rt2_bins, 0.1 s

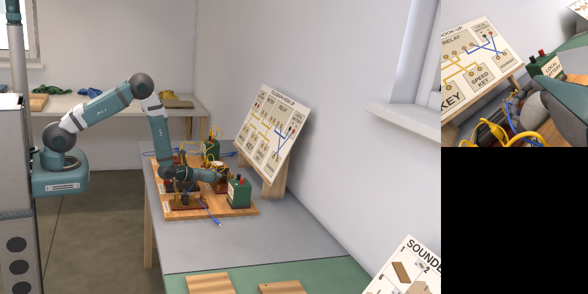R 680 -24 82, 81 52 -29, 54 -84 0, 0, tips 18 38 106, 19 52 109, 7 45 63. Base. Camera 38 -1443 755, 39 86 -33, 92 -39 7

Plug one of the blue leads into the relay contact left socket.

0 128 128 128 128 128 128 255 127 119 134 126 138 135 128 126 130 128 128 128
